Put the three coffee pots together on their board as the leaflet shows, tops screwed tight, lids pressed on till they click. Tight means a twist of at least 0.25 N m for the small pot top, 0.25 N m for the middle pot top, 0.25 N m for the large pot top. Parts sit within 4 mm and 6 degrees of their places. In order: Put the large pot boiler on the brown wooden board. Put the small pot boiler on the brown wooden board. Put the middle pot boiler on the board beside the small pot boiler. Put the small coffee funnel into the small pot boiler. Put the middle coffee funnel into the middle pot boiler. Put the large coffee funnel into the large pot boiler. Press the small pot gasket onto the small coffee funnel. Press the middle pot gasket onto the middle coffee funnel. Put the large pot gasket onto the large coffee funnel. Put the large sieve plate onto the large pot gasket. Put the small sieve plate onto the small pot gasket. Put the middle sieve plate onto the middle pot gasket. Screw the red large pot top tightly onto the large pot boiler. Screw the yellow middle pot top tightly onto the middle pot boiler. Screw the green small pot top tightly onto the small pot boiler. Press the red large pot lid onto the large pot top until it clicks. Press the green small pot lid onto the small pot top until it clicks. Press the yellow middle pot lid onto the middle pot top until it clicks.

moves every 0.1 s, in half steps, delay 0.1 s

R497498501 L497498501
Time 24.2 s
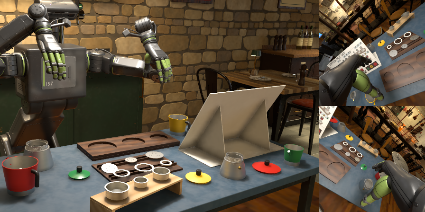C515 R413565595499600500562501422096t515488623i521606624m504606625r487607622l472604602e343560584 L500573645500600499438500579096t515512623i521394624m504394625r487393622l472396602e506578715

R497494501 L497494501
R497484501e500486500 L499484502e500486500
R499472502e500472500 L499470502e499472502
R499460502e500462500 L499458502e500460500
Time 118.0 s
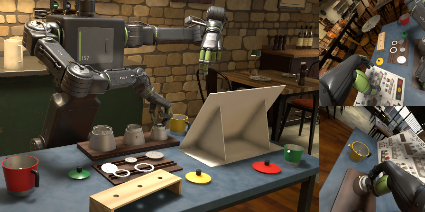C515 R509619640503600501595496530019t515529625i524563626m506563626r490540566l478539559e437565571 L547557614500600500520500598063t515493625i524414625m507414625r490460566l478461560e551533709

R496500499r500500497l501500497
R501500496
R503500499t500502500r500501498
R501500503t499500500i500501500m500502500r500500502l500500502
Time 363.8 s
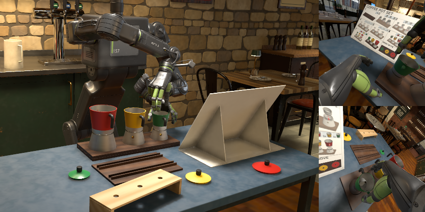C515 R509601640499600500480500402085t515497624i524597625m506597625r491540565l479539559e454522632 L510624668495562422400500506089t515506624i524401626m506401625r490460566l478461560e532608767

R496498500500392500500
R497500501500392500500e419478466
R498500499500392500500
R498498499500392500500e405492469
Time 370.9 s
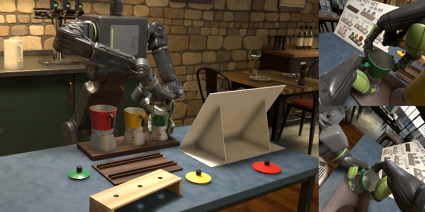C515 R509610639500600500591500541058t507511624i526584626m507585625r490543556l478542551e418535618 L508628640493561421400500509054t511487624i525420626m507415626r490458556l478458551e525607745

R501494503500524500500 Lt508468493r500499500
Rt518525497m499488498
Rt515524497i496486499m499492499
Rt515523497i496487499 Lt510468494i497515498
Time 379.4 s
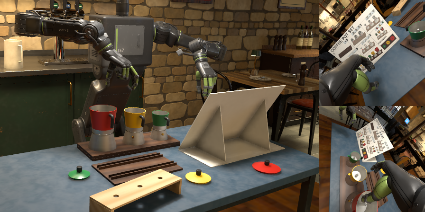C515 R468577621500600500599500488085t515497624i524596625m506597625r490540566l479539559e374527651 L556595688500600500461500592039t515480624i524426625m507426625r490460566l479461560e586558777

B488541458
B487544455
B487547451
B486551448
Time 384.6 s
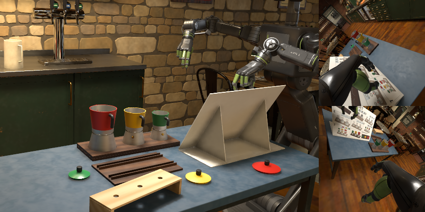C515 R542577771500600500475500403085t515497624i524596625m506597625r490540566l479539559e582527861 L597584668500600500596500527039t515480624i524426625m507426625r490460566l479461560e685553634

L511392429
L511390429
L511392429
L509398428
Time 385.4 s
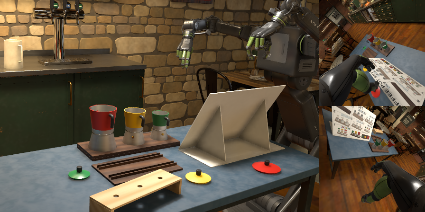C515 R542577771500600500475500403085t515497624i524596625m506597625r490540566l479539559e582527861 L601542632500600500596500527039t515480624i524426625m507426625r490460566l479461560e687537632

L513544413
L510574425
L508598436
L506608446
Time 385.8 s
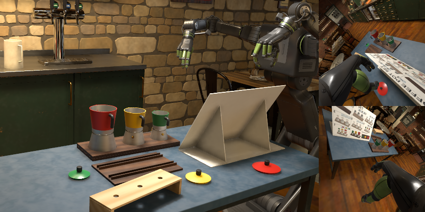C515 R542577771500600500475500403085t515497624i524596625m506597625r490540566l479539559e582527861 L603551615500600500596500527039t515480624i524426625m507426625r490460566l479461560e691540632

L506614451
L509614450
L507614449
L506614451
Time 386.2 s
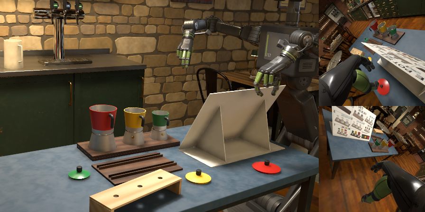C515 R542577771500600500475500403085t515497624i524596625m506597625r490540566l479539559e582527861 L604576603500600500596500527039t515480624i524426625m507426625r490460566l479461560e697547633

L506614451e490530505
L506614451e481532505
L506612453e469540507
L504606457e460544510
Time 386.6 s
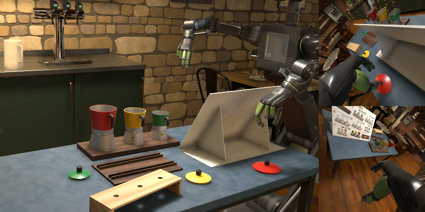C515 R542577771500600500475500403085t515497624i524596625m506597625r490540566l479539559e582527861 L605602592500600500596500527039t515480624i524426625m507426625r490460566l479461560e695553634

L504590463499500502500e457540511
L504570474e461532511
L503544488e472520506
L501520496
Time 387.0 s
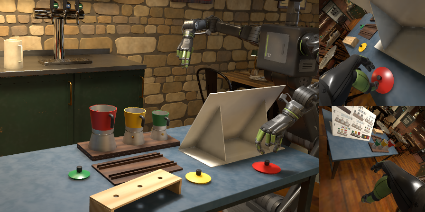C515 R542577771500600500475500403085t515497624i524596625m506597625r490540566l479539559e582527861 L606623583500600500596500527039t515480624i524426625m507426625r490460566l479461560e686562636

L500504500
hold
hold
L501498503
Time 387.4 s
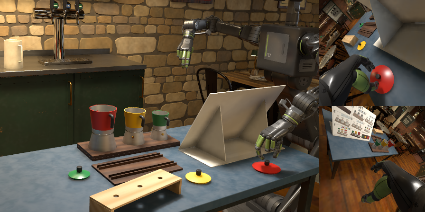C515 R542577771500600500475500403085t515497624i524596625m506597625r490540566l479539559e582527861 L606626582500600500596500527039t515480624i524426625m506426625r490460566l479461560e685563637

hold
hold
L501496503
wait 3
L500496504
hold
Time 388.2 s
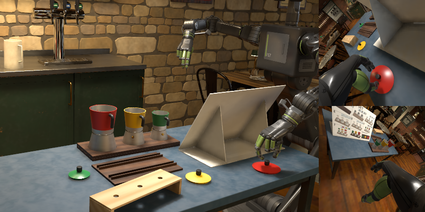C515 R542577771500600500475500403085t515497624i524596625m506597625r490540566l479539559e582527861 L606626582500600500596500527039t515480624i524426625m506426625r490460566l479461560e685563637

L500496504
L501496503
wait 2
L503500503
L502504505
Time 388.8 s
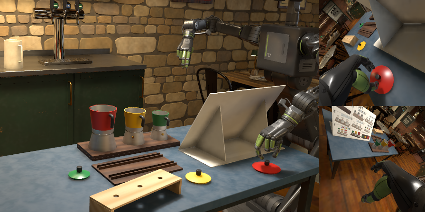C515 R542577771500600500475500403085t515497624i524596625m506597625r490540566l479539559e582527861 L606626583500600500596500527039t515480624i524426625m506426625r490460566l479461560e685563637

L504510506
L504516506501502498500
L502518505
L501516503500500500500
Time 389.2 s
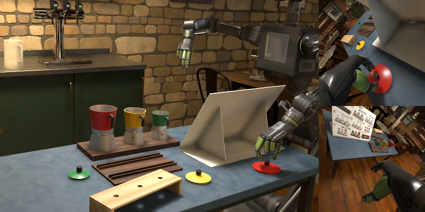C515 R542577771500600500475500403085t515497624i524596625m506597625r490540566l479539559e582527861 L607629583500600500596499527039t515480624i524426625m506426625r490460566l479461560e684565638

L502512501
L502506501t500494500i500505500m500506500
L501502503t500488500i500511500m500512500
L501498503500502500500i500511500m500512500
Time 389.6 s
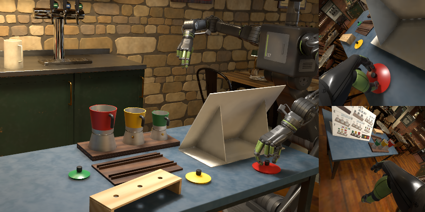C515 R542577771500600500475500403085t515497624i524596625m506597625r490540566l479539559e582527861 L607632583500600500596500527038t515480624i524426625m506427625r490460566l479461560e683566638

Lt500490500i500511500m500511500
L501496503t500497500i500504500m500505500
Lt500498500i500504500m500503500
Li500500499
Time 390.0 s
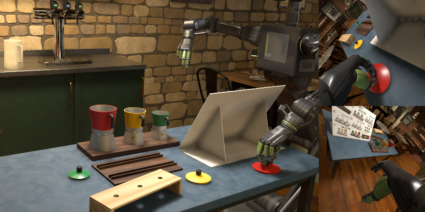C515 R542577771500600500475500403085t515497624i524596625m506597625r490540566l479539559e582527861 L607632583500600500597499526013t515468624i524439625m507440626r490460566l479461560e683566638

Lt500495498i500502499m500503498r500500498l500500498
L501490503t501494498r500500497l501500497
L501480503i499502500m499504498
L500456506499504502500t500494498i499503499r500500497l501499497
L500430511500506500500t500493498i499504499r500500497
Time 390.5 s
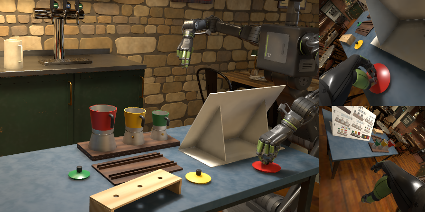C515 R542577771500600500475500403085t515497624i524596625m506597625r490540566l479539559e582527861 L607630584500600500597499526011t516467624i524440625m507441625r490460563l479461557e684565638

L498402516500510500500m500504499l500500498
L494384521500512500500r500500497l500500498
L494372521500514500500t500492498m500505498l500500498
L493370523500514500500t500491498i499505499r500499497l500499498e502454490
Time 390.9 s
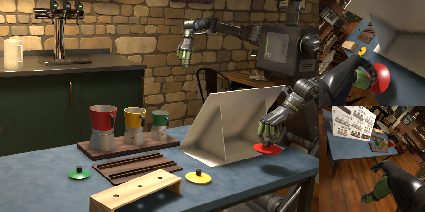C515 R543577771500600500475500403085t515497624i524596625m506597625r490540566l479539559e582527861 L605608587500600500598500518011t515467624i523440625m506441625r490460560l479460554e689556635

L493370523500514500500t500489497m500506498l500499498e493454491
L493370523500514500500t500491498m500505498l500499498
L492370525502516501500t500492498i500504499m500504498r500499498
L492372527502516501500t500493498l500499499
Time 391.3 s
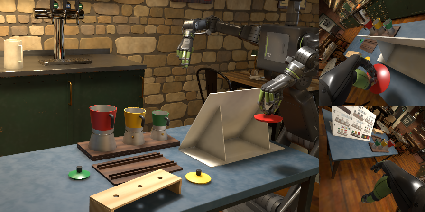C515 R542577771500600500475500403085t515497624i524596625m506597625r490540566l479539559e582527861 L604583591500600499600500509010t515466624i523441625m506442625r490459558l479459552e689548633

L488388536500514500500t500491497r499499499
L481408553501514498500t500493498i499503499r499498499
L472438577501514498500
L464464598500514500500e491492501
